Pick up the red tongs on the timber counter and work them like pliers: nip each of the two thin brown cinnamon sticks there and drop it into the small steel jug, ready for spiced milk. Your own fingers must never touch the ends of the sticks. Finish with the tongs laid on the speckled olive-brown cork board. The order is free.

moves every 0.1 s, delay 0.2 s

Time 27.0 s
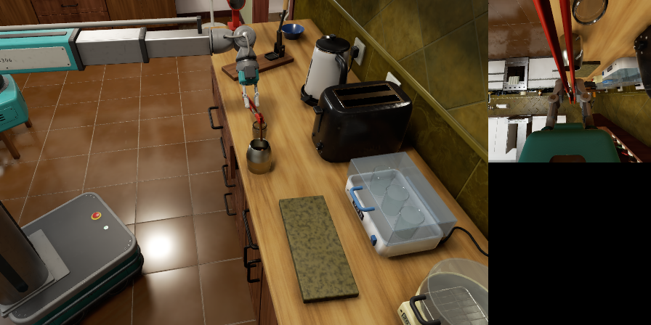C543 R504656479512576436598500518016e474619507

R501513493514500502500
R501509495510500502500
R501505496506500501519
R500502498503500500500
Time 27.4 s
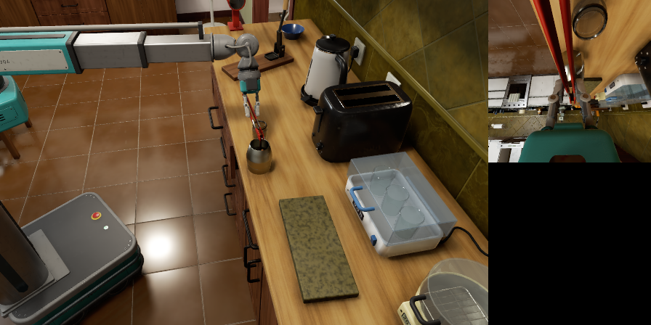C543 R504662477508588453599500517016e476619498

hold
hold
hold
hold
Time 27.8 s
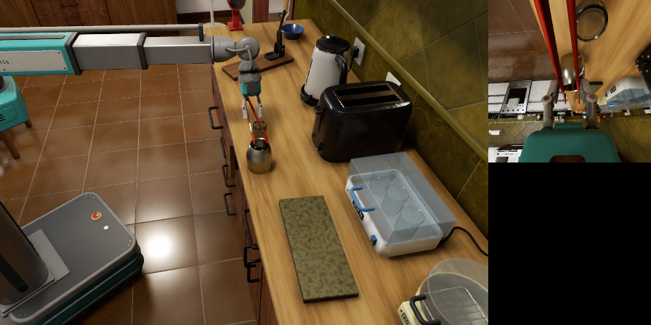C543 R504662476508589455599499517036e476619496

R500500501500500500497
hold
R500500500500500500496
hold
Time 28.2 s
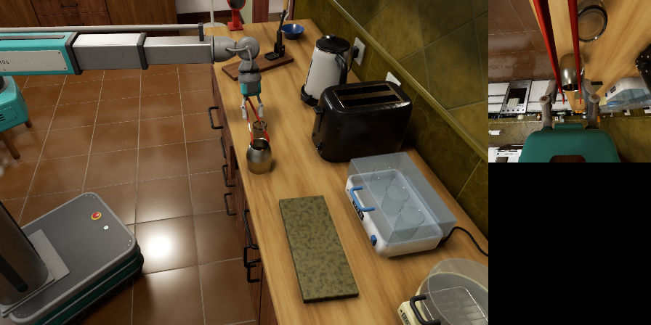C543 R505662476508589455599499517034e476619496

hold
hold
R502499495
R505499487499500501500
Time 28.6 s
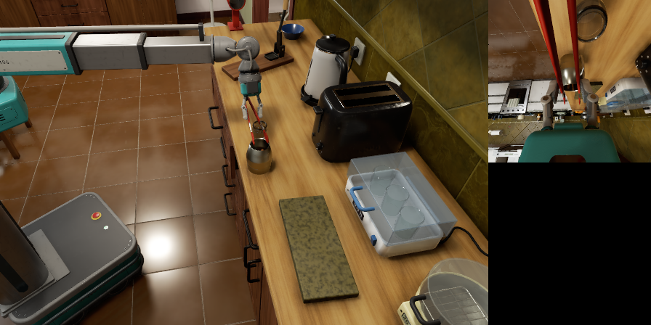C543 R505662476508589455599499517033e476619496

R510499471
R516499457499500500500
R519498448499501499500
R520499446
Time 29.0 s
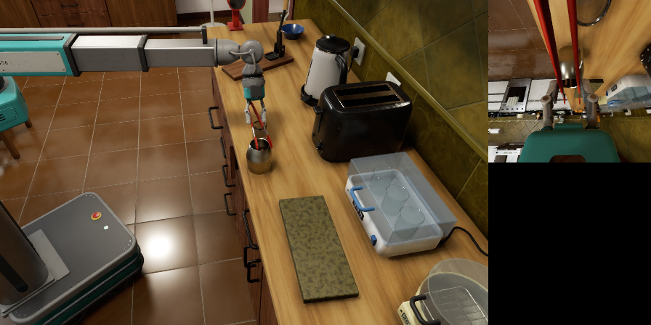C543 R509662465508588454599500517033e480619487

R520499446499501500500
R520499445
R521499445
R520499445
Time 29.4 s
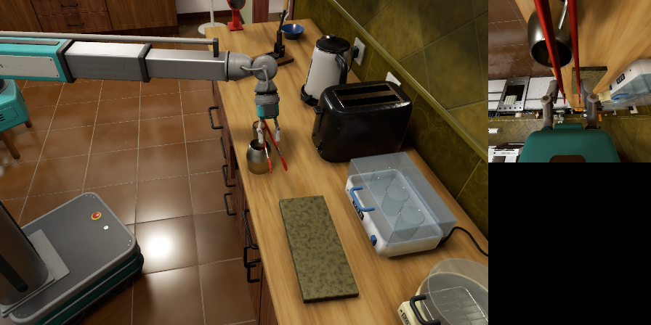C543 R518662442507588453599500516033e490619466

R520500445500501500500
R520500446501501500500
R521501446501501500500
R520500445501501500500
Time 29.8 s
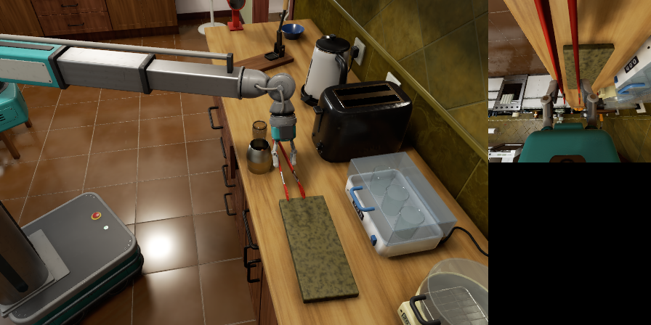C543 R527662418507588454599500515033e499619445

R520501445501501500500
R520501446502501500500
R520501449
R518501453502500500500
